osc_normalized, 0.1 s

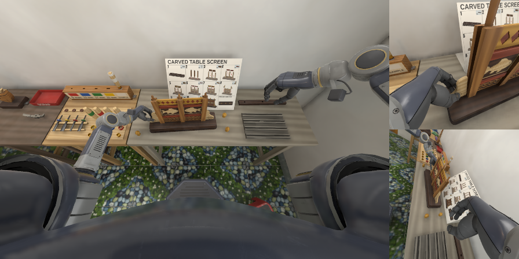R 444 -310 307, 5 7 -100, 55 83 9, 20, tips 15 29 125, 24 64 125, 6 64 125, -10 41 66, -21 40 59. L 504 243 78, 4 -56 -83, -100 -4 -2, 3, tips 15 -37 124, 24 -55 125, 6 -55 125, -10 -43 56, -22 -42 51. Base. Head 0 62. Camera 97 0 707, 47 0 -88, 0 -100 0

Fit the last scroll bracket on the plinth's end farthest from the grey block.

[0.000, 0.000, 0.000, 0.000, 0.000, 0.000, 0.59, 0.000, 0.000, 0.000, 0.000, 0.000, 0.000, 0.000, 0.000, 0.000, 0.000, 0.000, 0.000, 0.000, 0.000, 0.000, -0.001, -0.015, -0.003, 0.000, 0.000, 0.000, 1.00, 0.000, 0.000, 0.000, 0.000, 0.000, 0.000, 0.000, 0.000, 0.000, 0.000, 0.000, 0.000, 0.000, 0.000, 0.000, 0.000, 0.000, 0.000, 0.000, 0.000]
